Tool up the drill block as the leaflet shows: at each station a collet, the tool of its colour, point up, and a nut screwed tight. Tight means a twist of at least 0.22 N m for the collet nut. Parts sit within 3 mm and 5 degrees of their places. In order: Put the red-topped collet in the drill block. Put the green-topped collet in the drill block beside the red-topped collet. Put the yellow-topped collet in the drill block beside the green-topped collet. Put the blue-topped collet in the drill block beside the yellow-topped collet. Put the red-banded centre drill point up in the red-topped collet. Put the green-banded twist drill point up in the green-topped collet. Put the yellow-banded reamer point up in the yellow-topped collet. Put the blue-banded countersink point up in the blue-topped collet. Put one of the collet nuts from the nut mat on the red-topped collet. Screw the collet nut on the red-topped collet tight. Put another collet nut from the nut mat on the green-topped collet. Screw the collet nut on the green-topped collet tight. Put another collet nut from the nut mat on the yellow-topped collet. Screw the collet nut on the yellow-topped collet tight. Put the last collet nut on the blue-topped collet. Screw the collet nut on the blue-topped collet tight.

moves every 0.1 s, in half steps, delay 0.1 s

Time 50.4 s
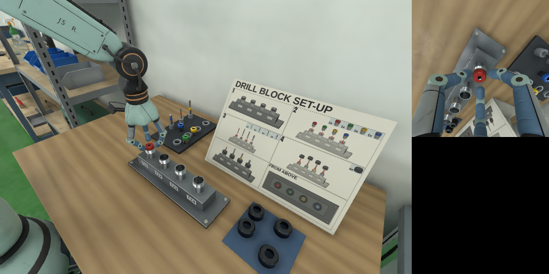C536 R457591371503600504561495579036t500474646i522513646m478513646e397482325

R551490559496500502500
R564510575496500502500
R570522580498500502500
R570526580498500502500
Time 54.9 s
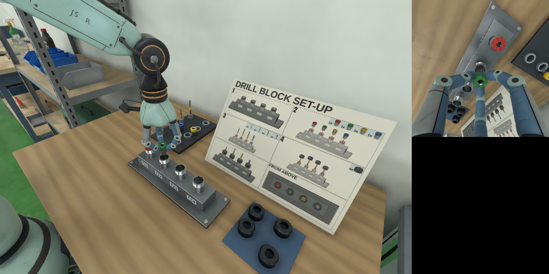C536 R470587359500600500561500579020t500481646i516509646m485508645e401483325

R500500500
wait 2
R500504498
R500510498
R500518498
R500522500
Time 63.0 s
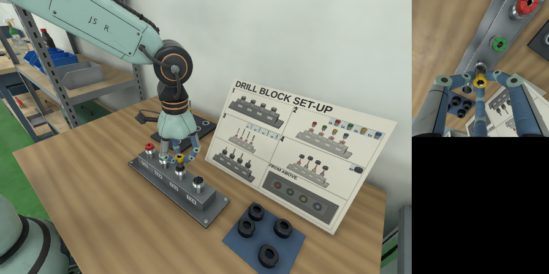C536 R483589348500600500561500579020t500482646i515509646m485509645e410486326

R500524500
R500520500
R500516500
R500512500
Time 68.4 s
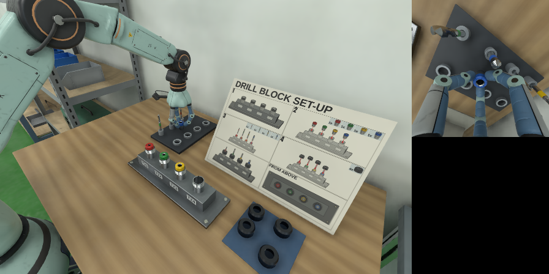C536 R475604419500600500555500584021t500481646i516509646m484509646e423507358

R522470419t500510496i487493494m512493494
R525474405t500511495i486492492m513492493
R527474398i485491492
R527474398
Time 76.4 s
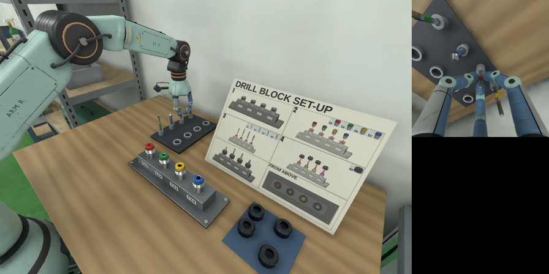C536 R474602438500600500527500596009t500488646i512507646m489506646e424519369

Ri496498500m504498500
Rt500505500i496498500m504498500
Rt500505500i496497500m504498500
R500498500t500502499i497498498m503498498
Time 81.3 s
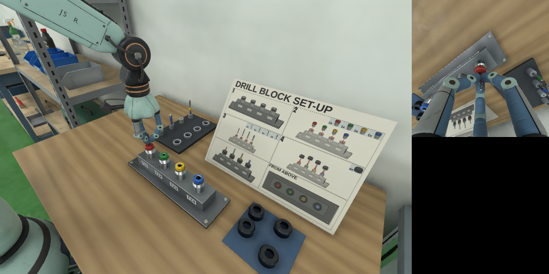C536 R456589370500600500527500596002t500492646i508505646m492504646e397482325

R500508500t500501500i499499500m501500500
R500506500t500499500i501501500m499501500
Rt500497500i503502500m497501500
Rt500494500i505503500m495502500
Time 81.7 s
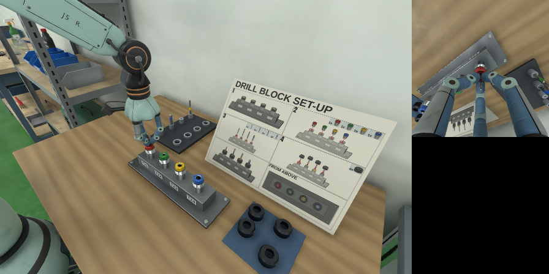C536 R456590370500600500527500596005t500490647i510506647m491505647e397482325

Rt500492500i507504500m493504500
Rt500494500i504502500m495503500
Rt500497500i502501500
R500494500
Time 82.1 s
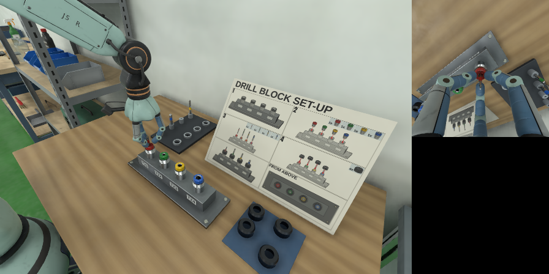C536 R456590370500600500527500596018t500483647i515509647m485508646e397482325

R500480500
R500464500
R500452500
R501450510
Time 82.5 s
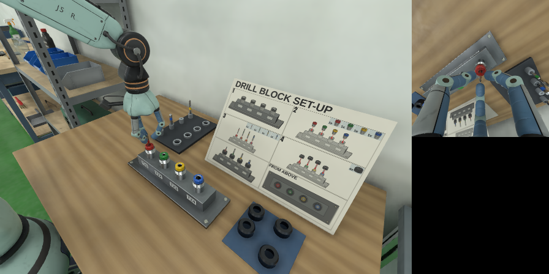C536 R456583370500600500527500596019t500482647i515509647m485509647e394481323

R499462526
R499478550
R500494572
R499502586
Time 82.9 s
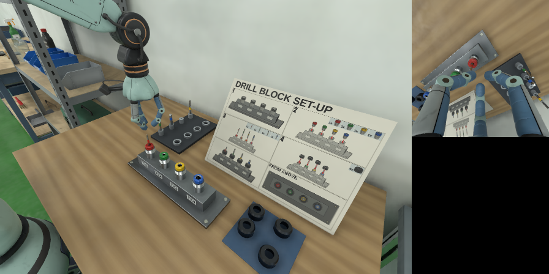C536 R456578380500600500527500596019t500482647i515509647m485509647e396482326

R497504596
R497504598
R497504598
R497510592
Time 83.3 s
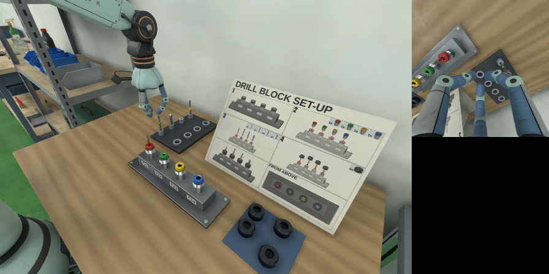C536 R455578401500600499527501596019t500482647i515509647m485509647e404488338

R498518578
R499526558
R500530532
R499528512
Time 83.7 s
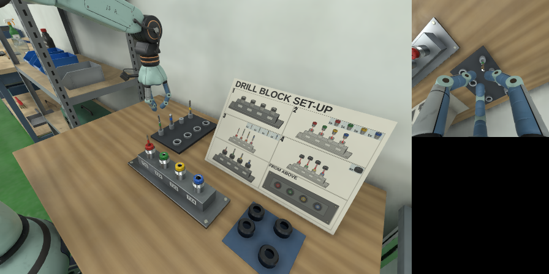C536 R455583414500600499527501596019t500482647i515509647m485509647e408493347

R500518502
R500508500
hold
hold
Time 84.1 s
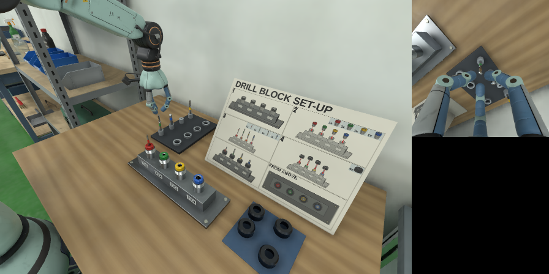C536 R455586415500600500527500596019t500482647i515509647m485509647e408493347

hold
R500510498
R500520500
R500532500
R500542500
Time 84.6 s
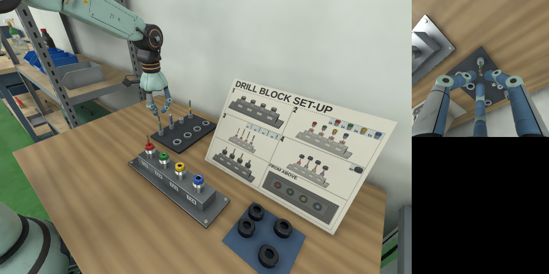C536 R455589414500600500527500596019t500482647i515509647m485509647e409494348

R500548500
R500546500
R500538500
R500530498t500505500i496497500m504498500
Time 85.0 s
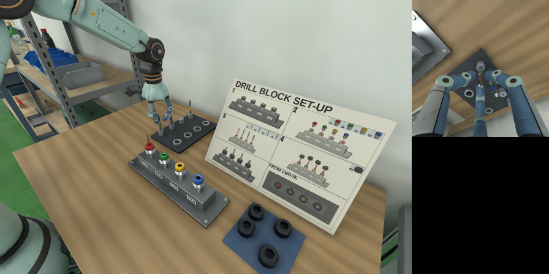C536 R455598415500600500527500596019t500482647i515509647m485509647e411496351

R500520500
R500512500t500506500i495497500m504498500
Rt500505500i495497500m505498500
Rt500505500i495498500m504498500
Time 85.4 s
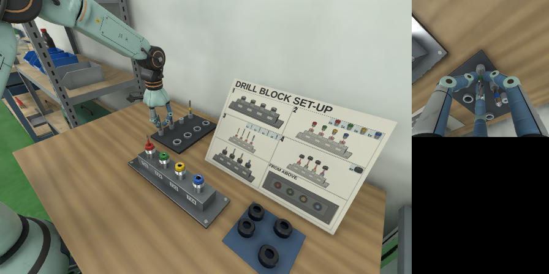C536 R455602414500600500527500596009t500488647i511506647m488507647e412497352

Rt500506500i495497500m505497500
Rt500502498i497498498m503498498
R500498500t500505497i493496495m507496496
R500486500t500507495i490495493m509495493
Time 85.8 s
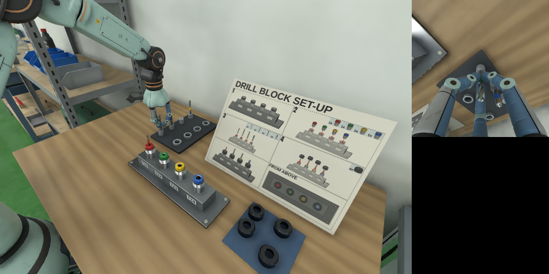C536 R455602414500600500527500596005t500490647i509505648m490506647e412497352

R500468498i491495495m509495495
R503454490m508495495
R507448476t500506497
R515452449
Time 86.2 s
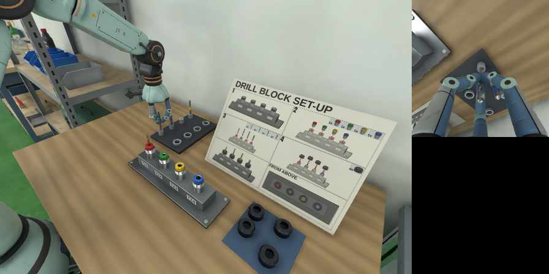C536 R455595413500600500527499596003t500491646i508504647m491506646e410494348

R526458423
R529464408
R529464402
R531464402
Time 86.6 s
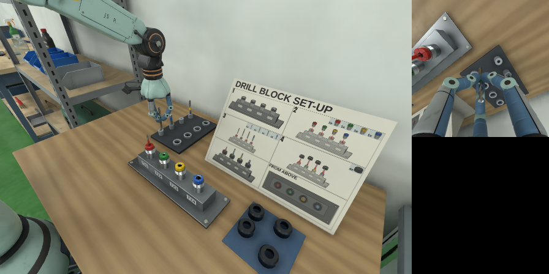C536 R460586396500600501527499596003t500491646i508504647m491506646e406487336

R531462400
R531464402
R531464404
R527468410
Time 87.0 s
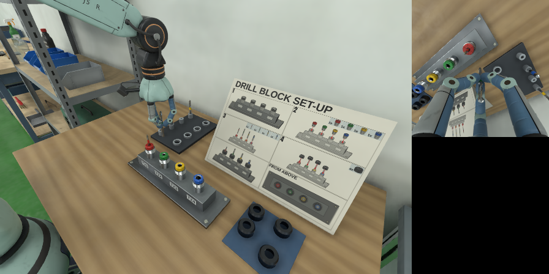C536 R467578375500600501527499596003t500491646i508504647m491505646e400483327

R524476427
R517494449
R510512471
R503516488
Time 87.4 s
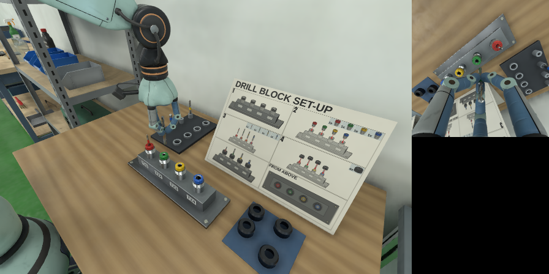C536 R471575361500600501527499596003t500491646i508504647m490505646e399482324

R502510498
R500504500
hold
hold
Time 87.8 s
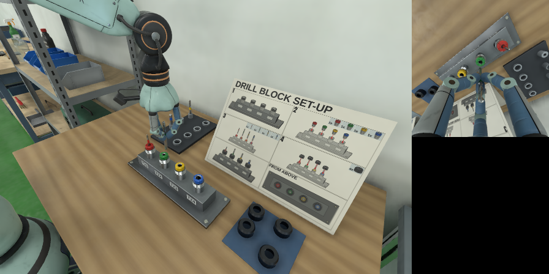C536 R472577360500600500527500596003t500491646i508504647m490505646e399483324

hold
R498504500
R494506498
R492508498
R492508498
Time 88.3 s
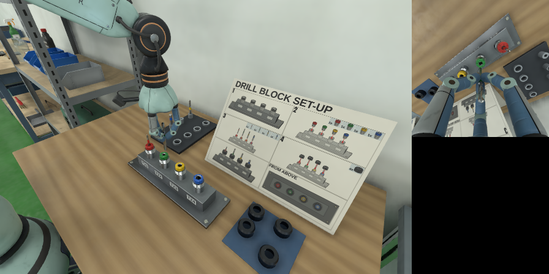C536 R471578360500600500527500596003t500491646i508504647m490505646e399482324

R494510500
R496510500
R496512498
R498512498
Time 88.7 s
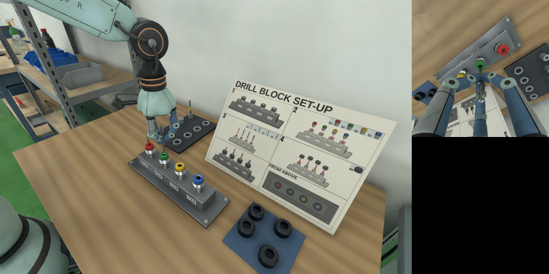C536 R470580359500600500527500596003t500491646i508504647m490505646e398482324

R500510500
R500510500
R500512500
R500512500
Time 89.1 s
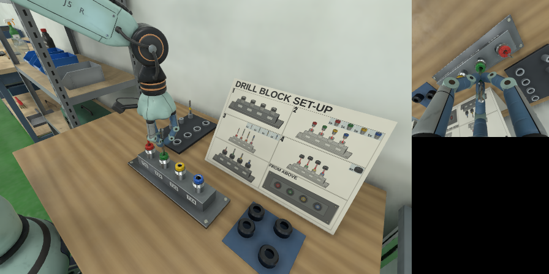C536 R469583359500600500527500596003t500491646i508504647m490505646e399483324

R500510500
R500510500
R500512500
R500512500
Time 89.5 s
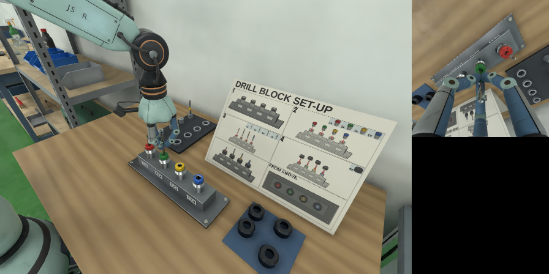C536 R469585359500600500527500596003t500491646i508504647m490505646e400483325

R500510500
R500510500
R500512500
R500512500
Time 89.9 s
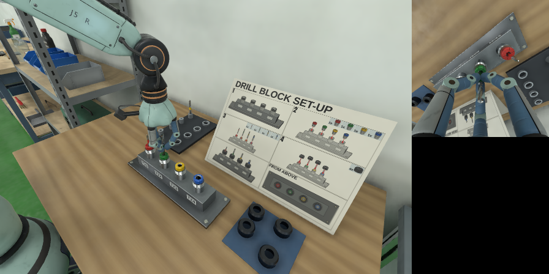C536 R469588359500600500527500596003t500491646i508504647m491505646e401483325

R500512500
R500512500t500504498i493497496m507497496
R500508500t500502500i497499499m503499499
R500504500t500499500i501500500m499500500
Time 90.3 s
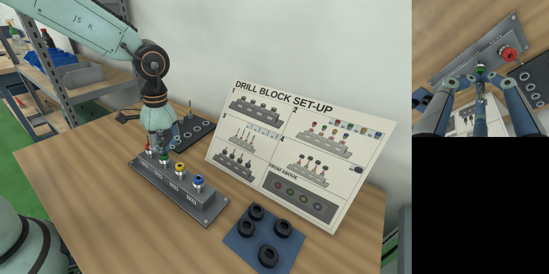C536 R469590359500600500527500596004t500491647i508504647m490506646e402484326

R500502500t500497500i503502500m497501500
Rt500495500i504502500m496502500
Rt500491500i508505500m493504500
Rt500494500i506504500m496503500
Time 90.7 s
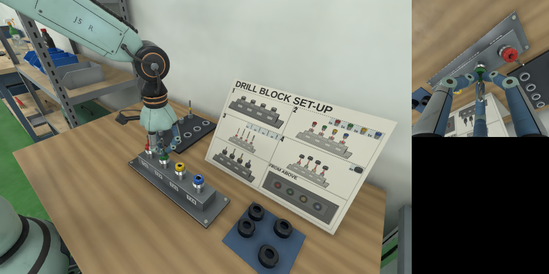C536 R469590359500600500527500596014t500485647i513507647m486508646e402484326

Ri504503500
R500496500i501501500
R500482500
R500462500
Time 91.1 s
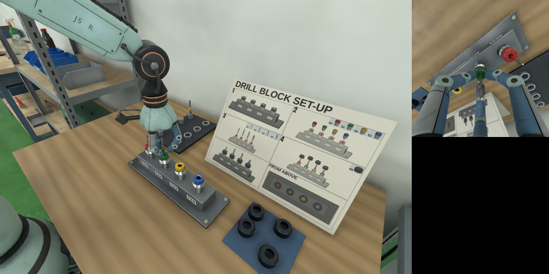C536 R469589359500600500527500596021t500482647i516509647m484509646e402483326

R500442500
R500434504
R503442512500502502500
R505458528500504502500
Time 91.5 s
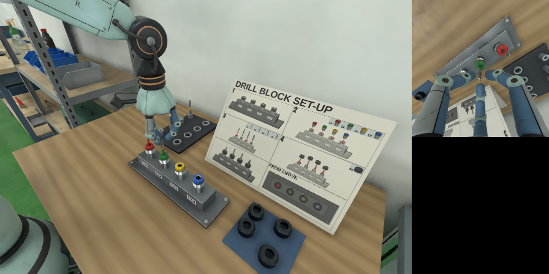C536 R470576360500600500528500596021t500482647i516509647m484509646e398482324

R509482554502506500500
R512498577502508498500
R513506593504508500500
R513510603504510500500
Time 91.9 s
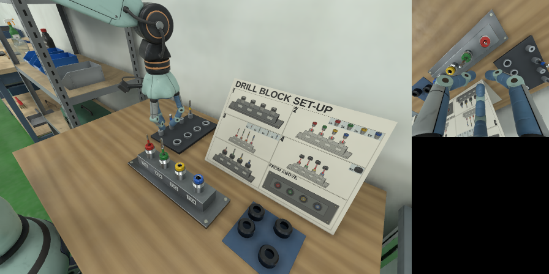C536 R472574376501600501533499594021t500482647i516509647m484509646e403485329

R516510605504510498500
R516510605504510498500
R516510607506510498500
R516512607506510498500
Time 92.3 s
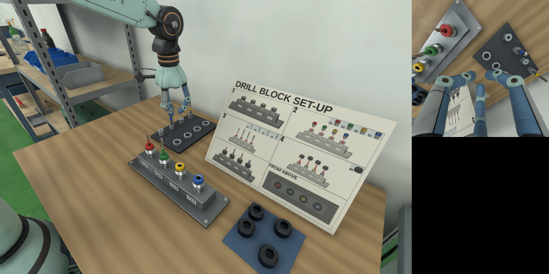C536 R475576399502600503540496592021t500482647i516509647m484509646e412491340

R516510605506510498500
R516510605504510498500
R518510607504512498500
R518512609506512498500
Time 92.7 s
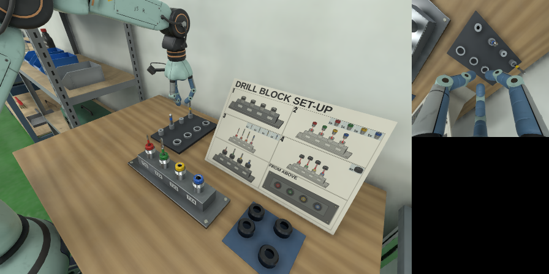C536 R479578422503600505547494588021t500482647i516509647m484509646e420503354

R516512607506510498500
R515512603504508498500
R515518591504508498500
R512528575504508498500
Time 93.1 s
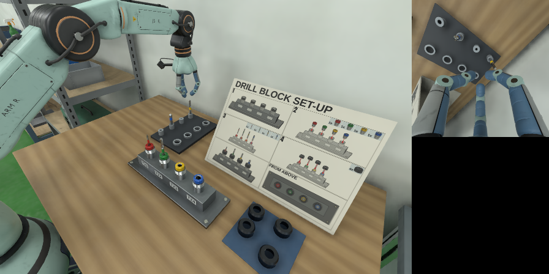C536 R482580443505600507553492584021t500482647i516509647m484509646e427522370

R508534544504506498500
R505534518
R502522504
R500510502
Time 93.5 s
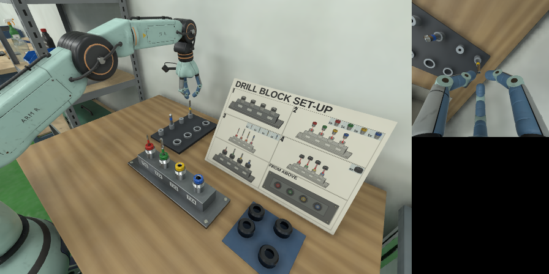C536 R483587449506600508556490583021t500482647i516509647m484509646e428530374

hold
R500502500
hold
hold
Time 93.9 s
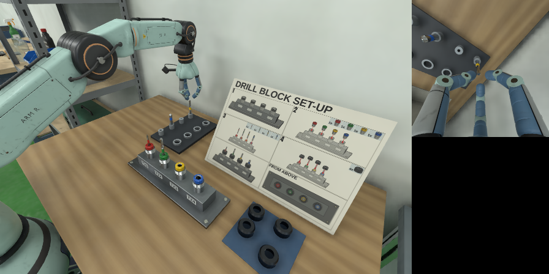C536 R483587450506599508555490583021t500482647i516509647m484509646e428530374

R502508498
R502516496
R502528498
R500536498
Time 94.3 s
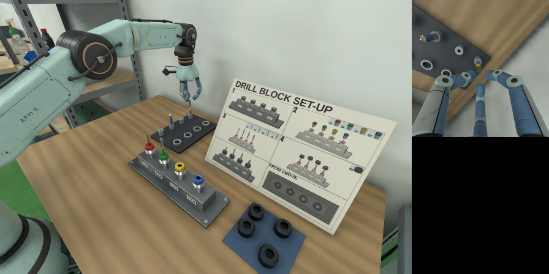C536 R483591449506599508555490583021t500482647i516509647m484509646e428529374

R500540500
R500540500
R500534500
R500526500t500505500i495497500m504497500
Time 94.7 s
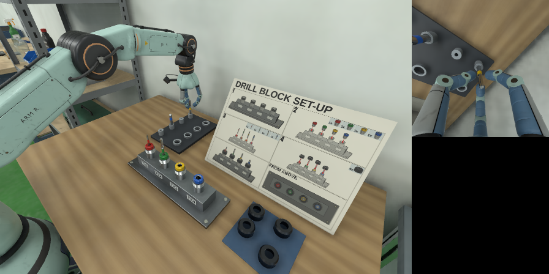C536 R483599449506599508555490583021t500482647i516509647m484509646e428530374

R500518500
R500512500t500505500i495497500m504497500
Rt500505500i495497500m504498500
Rt500501499i498499499m501499499
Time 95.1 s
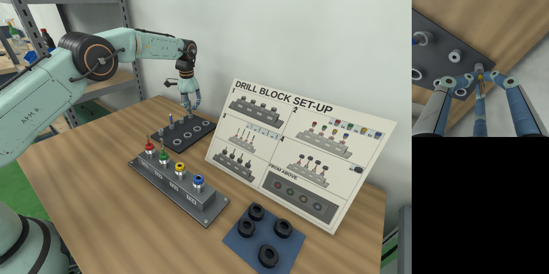C536 R483602449506599508555490583009t500488647i511506647m488506647e429530374

Rt500505498i494497497m506497498
Rt500506497i492495495m508496496
R500498500
R500484500
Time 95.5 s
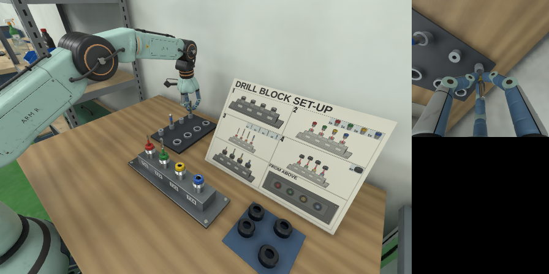C536 R483602449506599508555490583006t500489646i510505646m490506646e429530374

R500470498
R499458490
R501452478
R501460452
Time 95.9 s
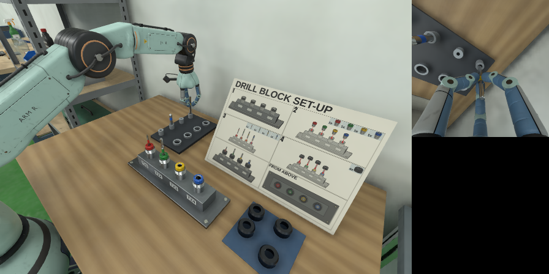C536 R483594447506599509555490583006t500489646i510505646m490506646e428526372

R502472426
R501476406
R501476398498502500500t500506497i492495495m507496495
R502478396t500507497i491495495m508495495
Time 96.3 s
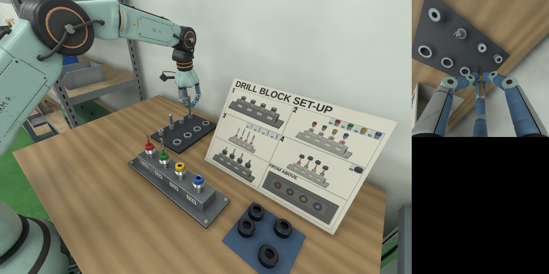C536 R483588428506599509556489582005t500489646i510505646m490505646e424509359

R502478396t500508496i490494494m509495494
R502478396498500502500m509495495
R502478396t500507496
R503480398
